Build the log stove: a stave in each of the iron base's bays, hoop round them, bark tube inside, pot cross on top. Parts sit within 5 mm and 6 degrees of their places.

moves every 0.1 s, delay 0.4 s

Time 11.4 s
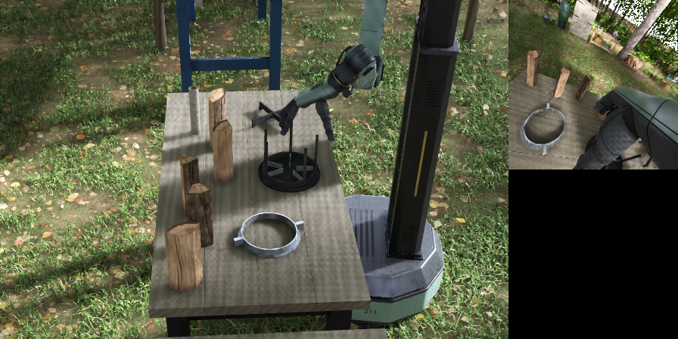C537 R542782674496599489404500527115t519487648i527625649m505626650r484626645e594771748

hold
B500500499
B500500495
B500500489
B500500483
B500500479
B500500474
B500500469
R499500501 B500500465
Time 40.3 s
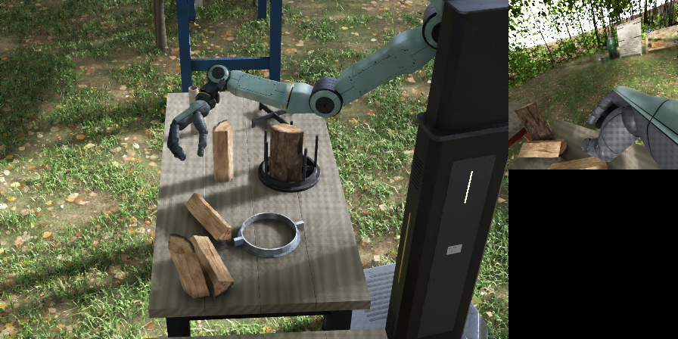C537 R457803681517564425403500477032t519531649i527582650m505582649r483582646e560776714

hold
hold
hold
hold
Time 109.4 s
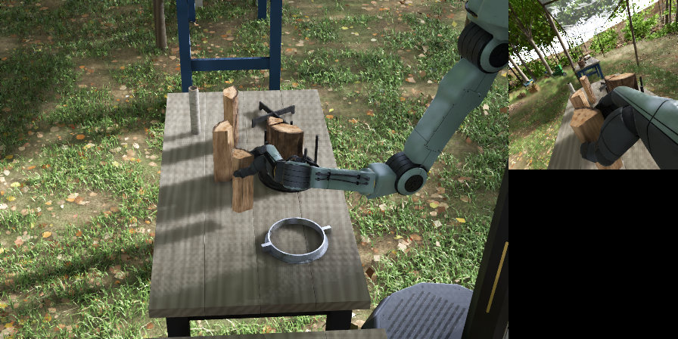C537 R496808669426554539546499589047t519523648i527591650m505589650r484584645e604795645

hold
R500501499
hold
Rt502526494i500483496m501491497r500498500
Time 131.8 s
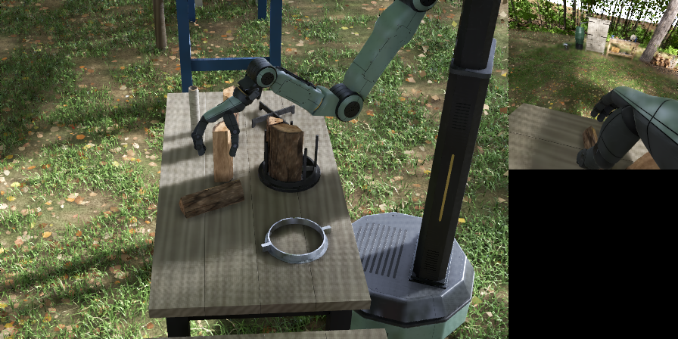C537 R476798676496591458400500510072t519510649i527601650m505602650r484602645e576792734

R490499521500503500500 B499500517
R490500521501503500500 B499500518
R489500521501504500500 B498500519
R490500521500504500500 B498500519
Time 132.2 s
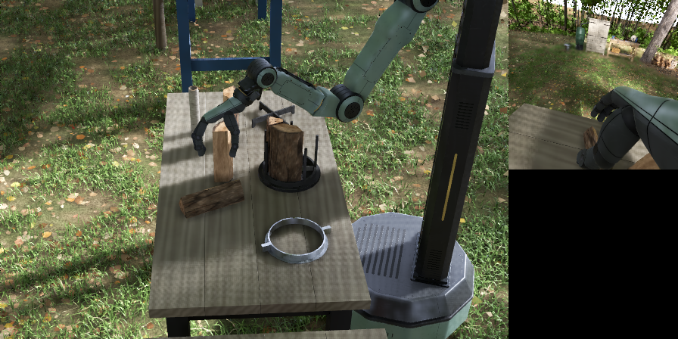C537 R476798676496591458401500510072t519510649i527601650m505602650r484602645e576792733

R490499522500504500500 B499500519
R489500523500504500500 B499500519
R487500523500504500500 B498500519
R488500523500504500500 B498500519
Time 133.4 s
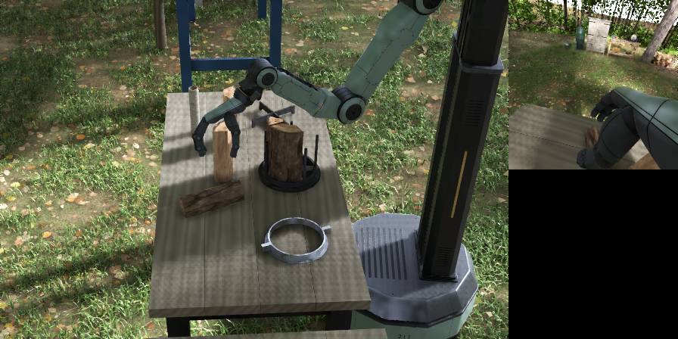C537 R477798675496591458400501509072t519510649i527601650m505602650r484602645e577792730

R487500526500504500500 B498500522
R487500527500505500500 B498500522
R487500527500505500500 B498500522
R487500527500504500500 B498500522
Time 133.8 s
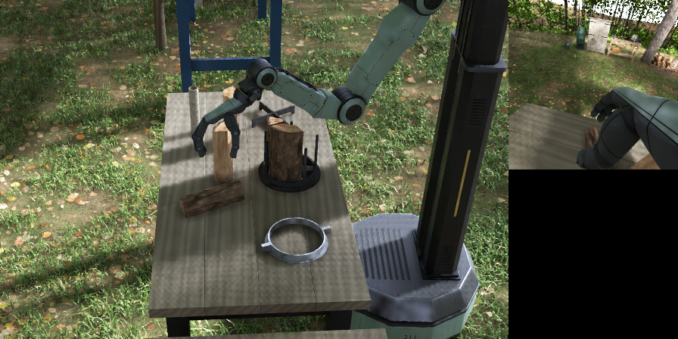C537 R477798674496591458400500509072t519510649i527601650m505602650r484602645e577792729

R487500526500504500500 B498500522
R487500526501505500500 B498500523
R486500527501505500500 B498500523
R486500527500505500500 B498500523
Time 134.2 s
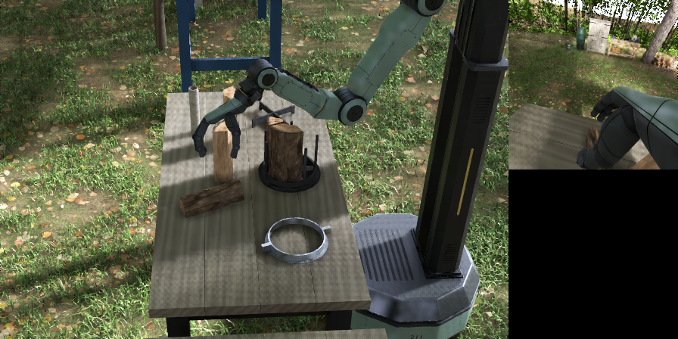C537 R477798674496591458400500509072t519510649i527601650m505602650r484602645e578792729

R486500528500505500500 B498500523
R486500528500504500500 B498500524
R486500528500504500500 B498500524
R487500527500505500500 B498500524
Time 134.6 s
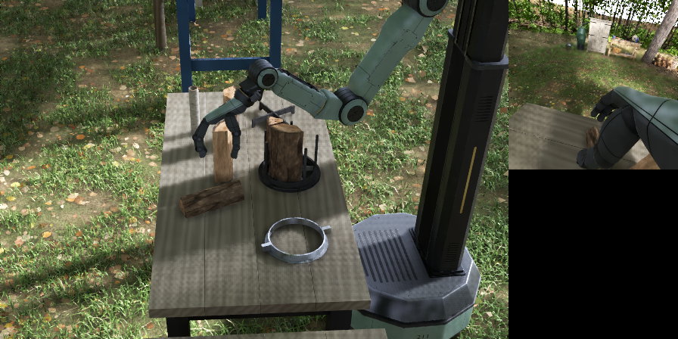C537 R477798674496591458400500509072t519510649i527601650m505602650r484602645e578792728

R486499528500505500500 B498500524
R485499529501505501500 B498500524
R485500530501505501500 B498500524
R486500529500505500500 B498500524
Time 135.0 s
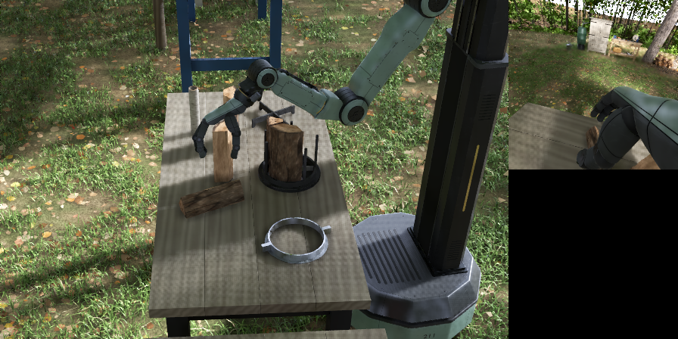C537 R478798673497591458400501508072t519510649i527601650m505602650r484602645e579792727

R486500528500505500500 B498500524
R485500529500505500500 B498500525
R485500529500505500500 B498500525
R486500529500505500500 B498500525
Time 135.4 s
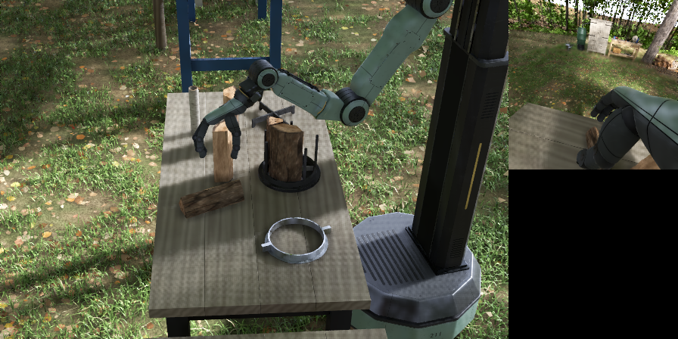C537 R478798673497591458400500508072t519510649i527601650m505602650r484602645e579791726

R485500530501505500500 B498500525
R485500530501505500500 B498500525
R485500530500505500500 B498500524
R485500530500505500500 B498500525
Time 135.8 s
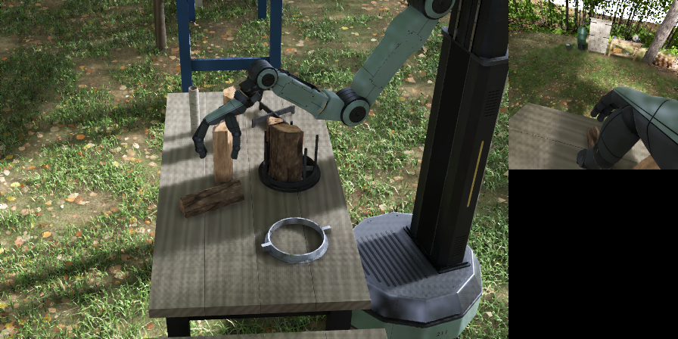C537 R478798673497591458400500508072t519510649i527601650m505602650r484602645e580791725

R485499530500505501500 B498500525
R485500529500505501500 B498500525
R486500529500505500500 B498500525
R485500530500505500500 B498500525
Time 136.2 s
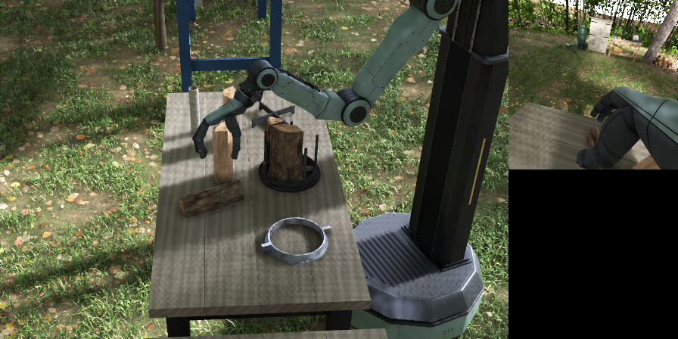C537 R478798673497591458400501508072t519510649i527601650m505602650r484602645e580790724

R485500530501505500500 B498500525
R485500530501506500500 B498500525
R485500530500506500500 B498500525
R485500530500505500500 B497500525
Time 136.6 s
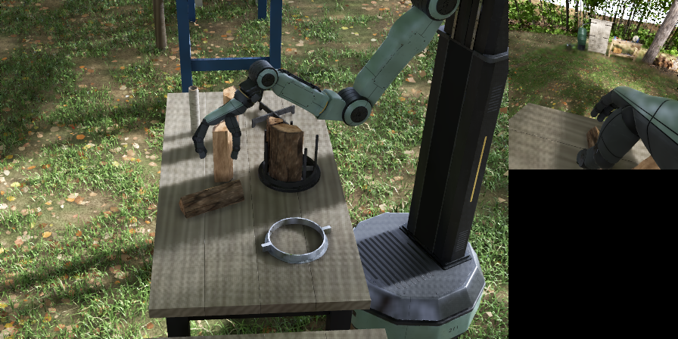C537 R478798672497591458400500508072t519510649i527601650m505602650r484602645e581790724

R485499529500505500500 B497500525
R485499530500505500500 B498500525
R485500531500505500500 B498500525
R485501530501505500500 B498500525
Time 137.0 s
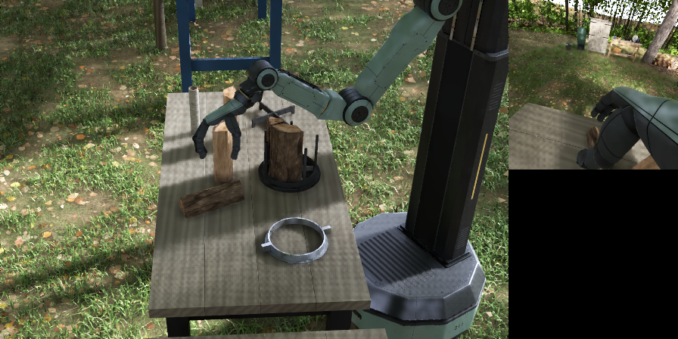C537 R478798672497591458400500508072t519510649i527601650m505602650r484602645e582789723

R485500530501505501500 B498500525
R485500530500505501500 B498500525
R485500529500505500500 B498500525
R485500529500505500500 B498500525
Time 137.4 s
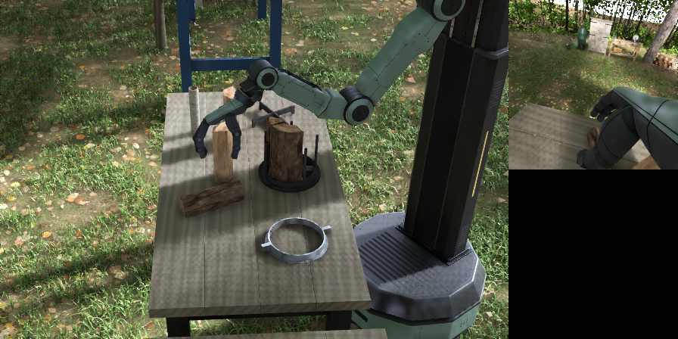C537 R478798673497591458400501508072t519510649i527601650m505602650r484602645e582788722

R485500530500505500500 B498500525
R485500530500505500500 B498500525
R485499530500505500500 B498500524
R485500530501505500500 B498500524
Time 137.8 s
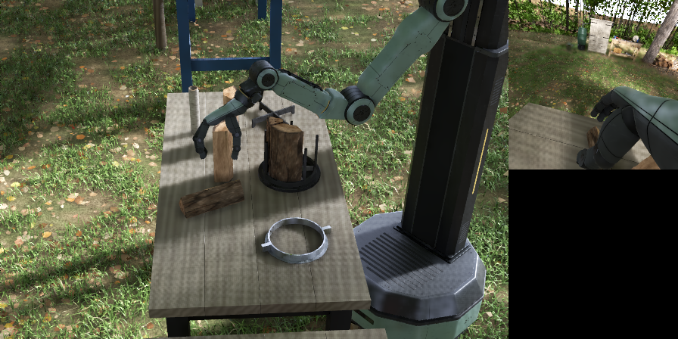C537 R478798672497591458400500508072t519510649i527601650m505602650r484602645e583787722

R486500530501505500500 B498500525
R486500528500505500500 B498500525
R486500528500505500500 B498500524
R485500530500506501500 B498500524
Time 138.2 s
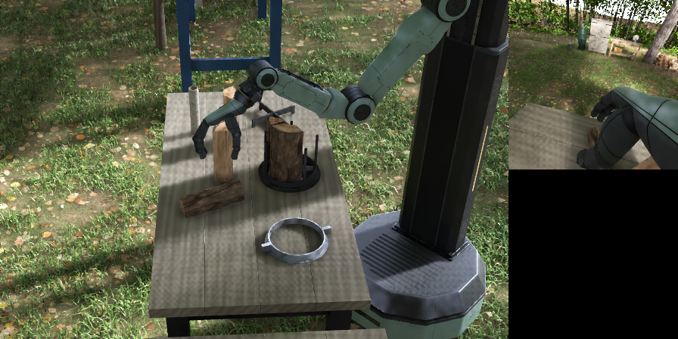C537 R478798673497591458400500508072t519510649i527601650m505602650r484602645e583786722

R485500530500505501500 B497500524
R486500529500505500500 B497500524
R486499528500505500500 B498500524
R486499528501505500500 B499500524
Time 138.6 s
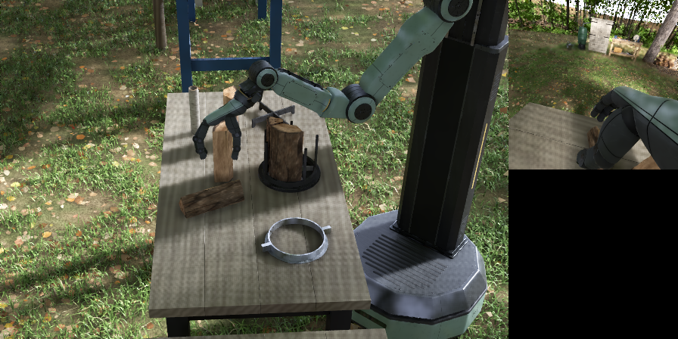C537 R478798672497591458400500508072t519510649i527601650m505602650r484602645e584786721

R485500528501505500500 B498500523
R485501528500505500500 B498500523
R486500530500505500500 B498500523
R487499528500505500500 B498500523
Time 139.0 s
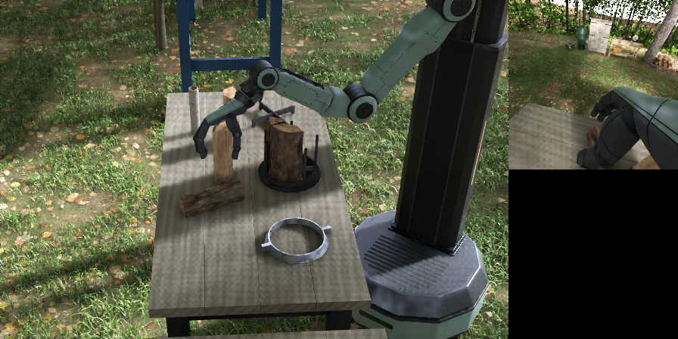C537 R478798672497591458400500508072t519510649i527601650m505602650r484602645e585785721

R487500526500504500500 B498500523
R486500527500504501500 B498500523
R486500528501505501500 B498500522
R486499528501505500500 B498500522
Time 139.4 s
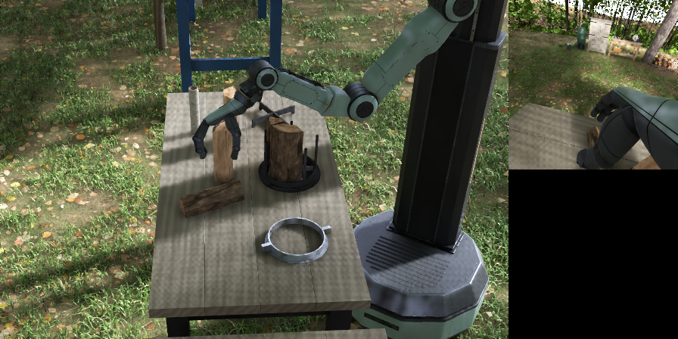C537 R478798673497591458400500509072t519510649i527601650m505602650r484602645e585784721

R486499527500505500500 B498500522
R487500526500504500500 B498500522
R488501526500504500500 B498500521
R488500526500505500500 B498500521
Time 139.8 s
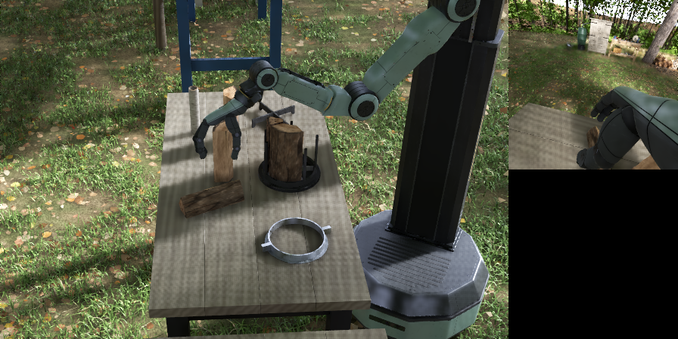C537 R478798673497591458400500508072t519510649i527601650m505602650r484602645e585783721

R487500526500505500500 B498500521
R487499525500504500500 B498500521
R487500525500504500500 B499500521
R488500525501504501500 B499500521
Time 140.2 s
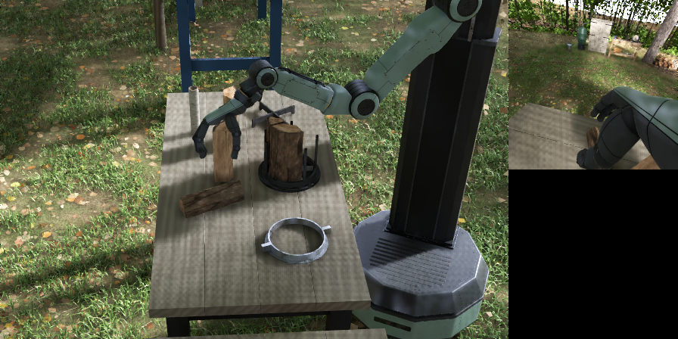C537 R478798673497591458400500508072t519510649i527601650m505602650r484602645e586782721

R488500524501504501500 B498500520
R488499525500505500500 B498500520
R488499525500505500500 B498500520
R488500524500504500500 B498500519
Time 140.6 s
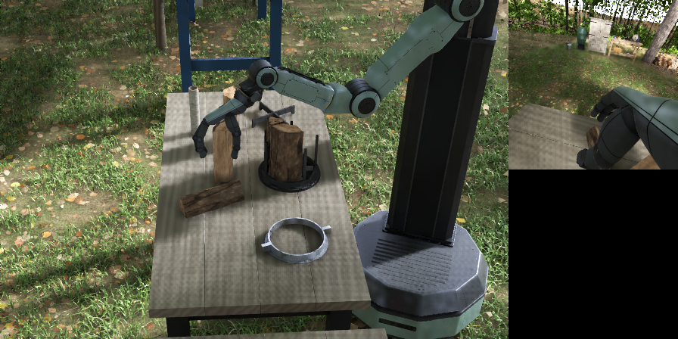C537 R478798673497591458400501508072t519510649i527601650m505602650r484602645e586781721

R488501524500504500500 B498500519
R488500524500504500500 B499500519
R489499522500504500500 B499500519
R489499522500504500500 B498500518
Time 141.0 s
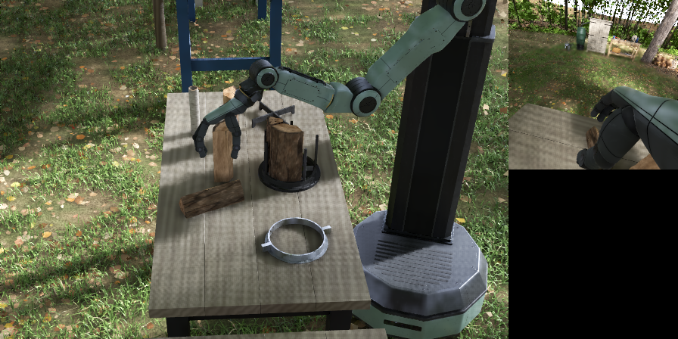C537 R478798673496591458400500509072t519510649i527601650m505602650r484602645e587779721

R489500522501503500500 B498500518
R489500523501503500500 B499500518
R489500522500504501500 B499500517
R490500521500504501500 B498500517
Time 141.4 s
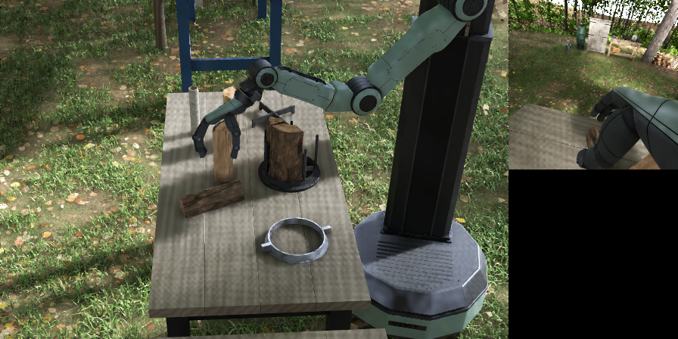C537 R477798673497591458400500509072t519510649i527601650m505602650r484602645e587778722

R490500521500504500500 B498500517
R490500520500503500500 B499500516
R490500520500503500500 B499500516
R490500519500504500500 B499500516
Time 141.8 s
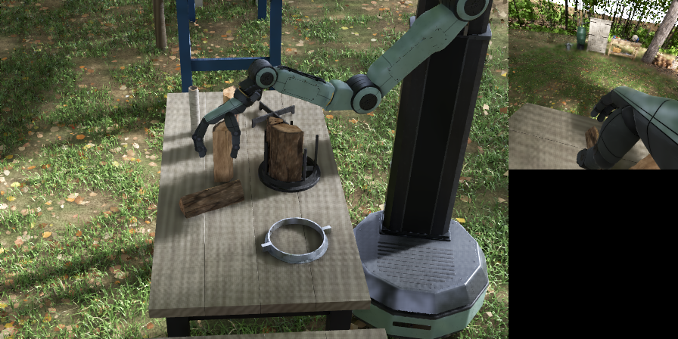C537 R477798674496591458400500509072t519510649i527601650m505602650r484602645e588778722

R491499520500504500500 B498500515
R491499520500503500500 B498500515
R491500519500503500500 B499500515
R491500518500503500500 B499500514
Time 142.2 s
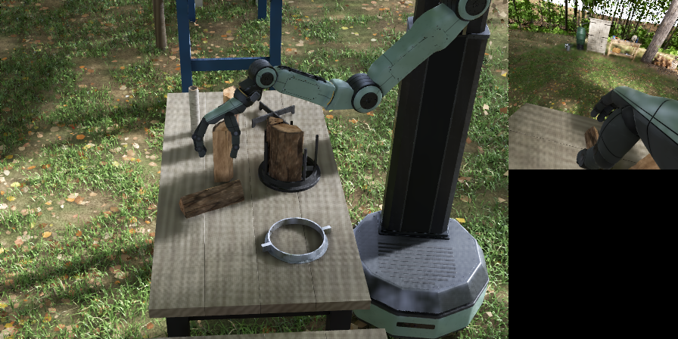C537 R477798674496591458400500509072t519510649i527601650m505602650r484602645e588777722

R492500516501503500500 B499500514
R492500517501503500500 B499500514
R492500518500503500500 B499500513
R492500517500503501500 B499500512
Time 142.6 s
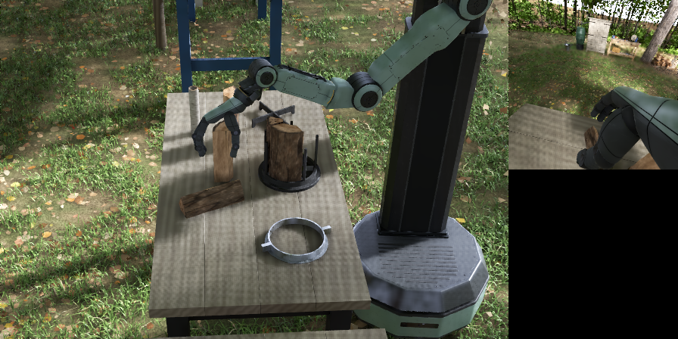C537 R477798675496591458400500510072t519510649i527601650m505602650r484602645e588776723

R492500516500503501500 B499500513
R493500515500502500500 B499500513
R493499514500502500500 B499500512
R493499515500503500500 B499500511
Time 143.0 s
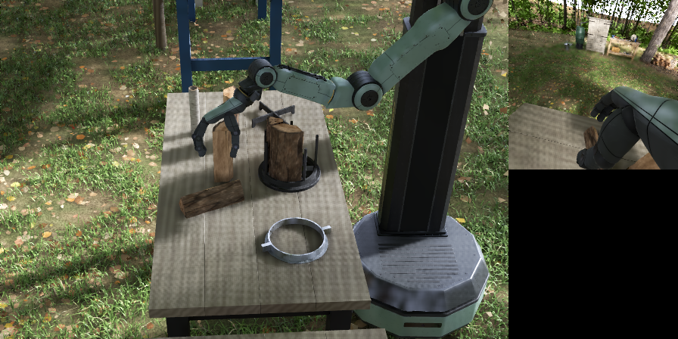C537 R477798675496591458400500510072t519510649i527601650m505602650r484602645e588775723

R492500516500503500500 B499500511
R493500514500502500500 B499500511
R494499512500502500500 B499500510
R494500512500502500500 B499500510
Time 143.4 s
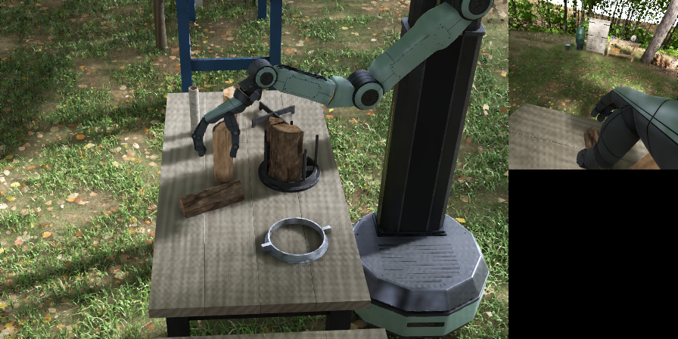C537 R477798675496591458400500510072t519510649i527601650m505602650r484602645e588774723

R494500513500502500500 B499500509
R495500512500502500500 B499500509
R494499512500502500500 B499500509
R494500512500502500500 B499500509
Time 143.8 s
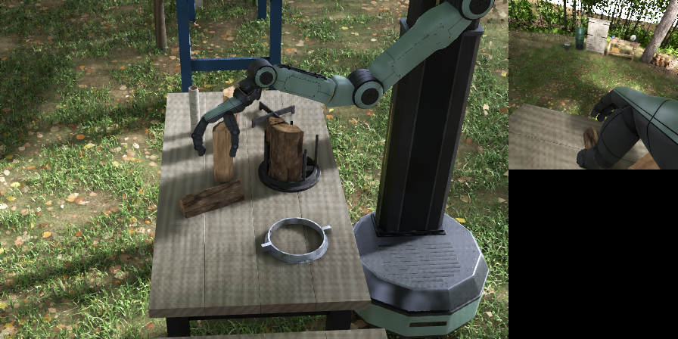C537 R476798676496591458401500510072t519510649i527601650m505602650r484602645e588773724

R495500511500502500500 B500500508
R496500509500502500500 B500500507
R496500509 B499500507
R496500509501501500500 B499500507
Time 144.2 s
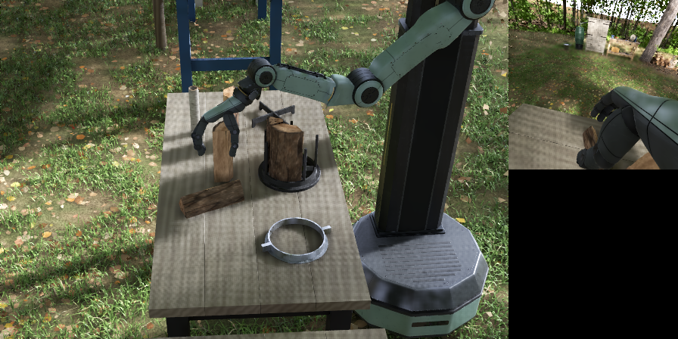C537 R476798676496591458401500510072t519510649i527601650m505602650r484602645e588773724

R496499510500502500500 B499500506
R496499509500502500500 B500500505
R496500508 B500500505
R497500505500501500500 B500500505
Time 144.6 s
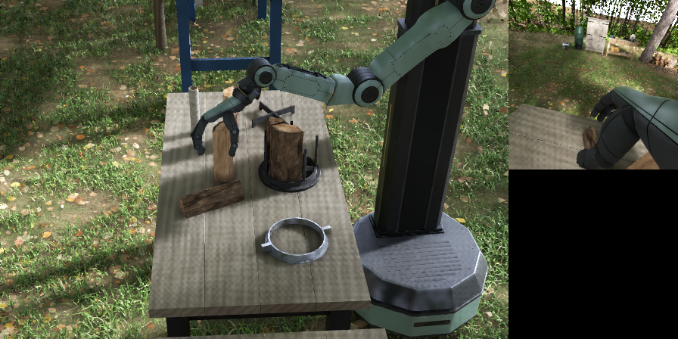C537 R476798677496591458401500510072t519510649i527601650m505602650r484602645e588772724

R498500505 B499500505
R497499506500501501500 B499500505
R497499506 B500500504
R497500506500501500500 B500500503
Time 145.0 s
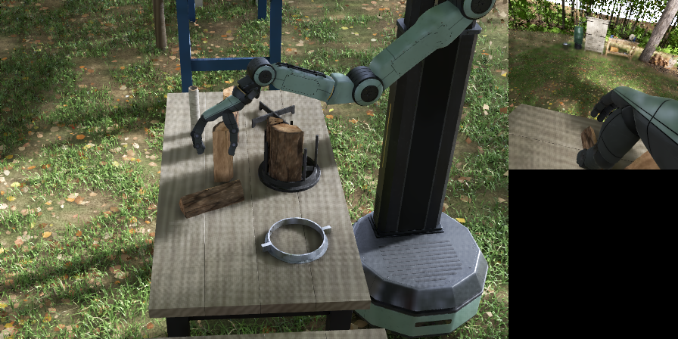C537 R476798678496591458401501511072t519510649i527601650m505602650r484602645e588772725

R498500505 B500500503
R498500504500501500500
R499500504 B500500502
R499499503
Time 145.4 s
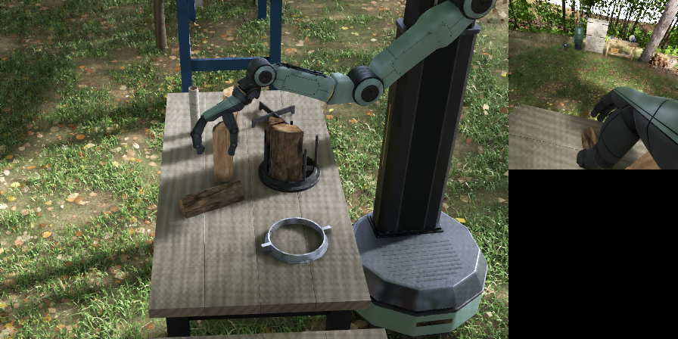C537 R475798678495591458401500511072t519510649i527601650m505602650r484602645e588772725

R499499502 B500500501
R499500502500501500500
R499500503
R500500504
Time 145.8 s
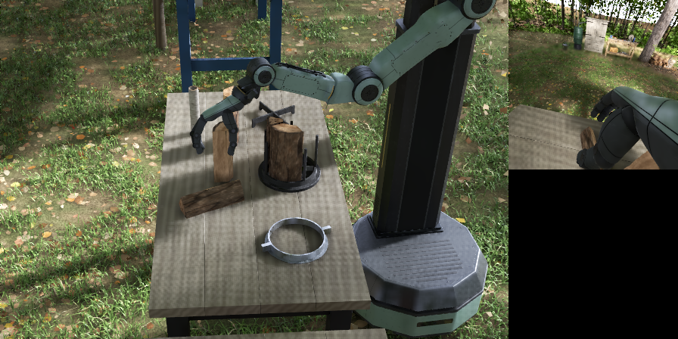C537 R475798678495591458401500511072t519510649i527601650m505602650r484602645e588772725

R500500504
R500500503 B501500498
B502500496
R501500501 B503500495
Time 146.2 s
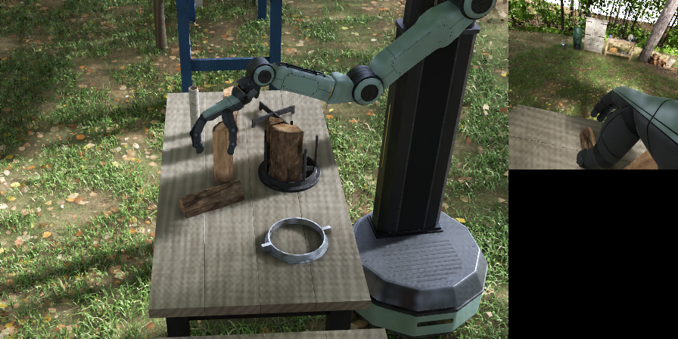C537 R475798679495591458401500512072t519510649i527601650m505602650r484602645e588772726

R502500500 B504500494
R502500499500499500500 B504500493
R502500497 B504500492
R503500497500499500500 B505500492
